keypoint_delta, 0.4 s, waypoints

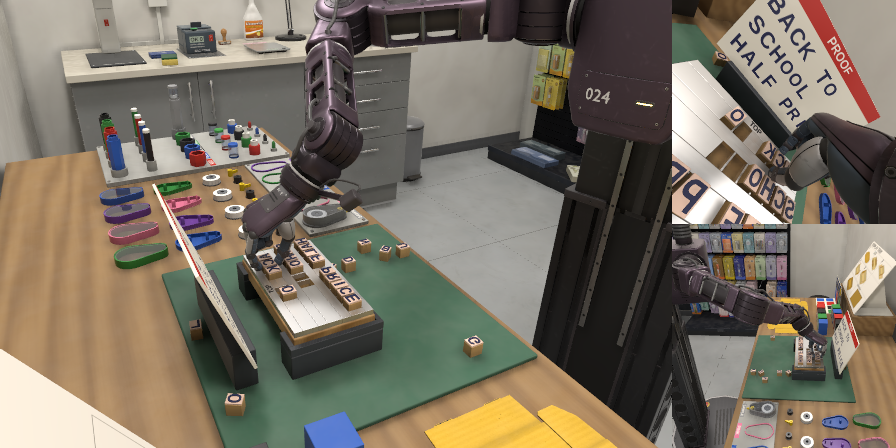R -99 405 659, -8 98 16, -89 0 -45, 9, tips 12 24 104, 13 54 105, 5 37 53, -8 35 47, -18 35 43. Base. Camera 491, 0 46 89, 100 0 0

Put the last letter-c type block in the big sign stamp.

R500500500503501502495501498t500497500i500502500r500499500l501499500 B500500500
